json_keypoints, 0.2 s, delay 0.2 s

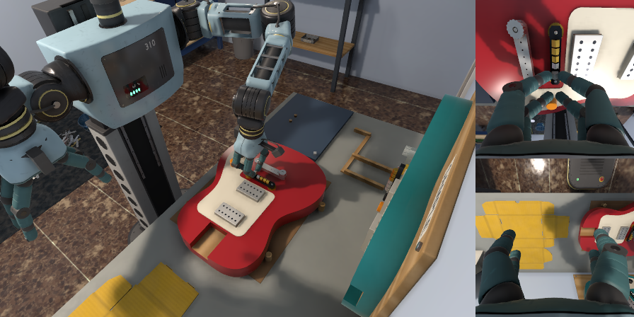R 354 -361 321, 0 0 -100, 0 100 0, 112, tips 19 -66 131, 19 66 131, -19 66 131, -19 -66 131. L 425 32 81, -9 1 -100, -2 -100 -1, 8, tips 18 12 130, 19 -12 130, -19 -9 129, -19 9 130. Base. Camera 776 -415 684, -47 53 -71, 80 60 -7
{"right": {"points": [354.1, -361.5, 440.7, 354.0, -427.1, 320.6, 354.0, -295.4, 320.9], "thumb": [18.6, -65.9, 131.1], "index": [18.6, 65.8, 131.2], "middle": [-18.6, 65.7, 131.2], "ring": [-18.6, -65.8, 131.2]}, "left": {"points": [436.4, 31.4, 200.5, 425.1, 18.6, 80.9, 425.6, 46.1, 81.1], "thumb": [18.5, 12.0, 130.3], "index": [18.6, -11.7, 130.3], "middle": [-18.6, -9.5, 129.5], "ring": [-18.6, 9.0, 129.7]}, "base": [0.0, 0.0, 0.000]}

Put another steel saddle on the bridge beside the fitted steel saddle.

{"right": {"points": [354.1, -361.5, 440.7, 354.0, -427.2, 320.7, 354.0, -295.5, 320.7], "thumb": [18.6, -65.8, 131.2], "index": [18.6, 65.7, 131.2], "ring": [-18.6, -65.7, 131.2]}, "left": {"points": [437.7, 31.1, 193.8, 426.1, 20.4, 74.2, 427.1, 44.4, 74.4], "thumb": [18.5, 10.8, 130.0], "index": [18.6, -9.1, 129.3], "middle": [-18.6, -9.7, 129.9], "ring": [-18.6, 8.9, 129.7]}, "base": [0.2, 0.0, 0.000]}
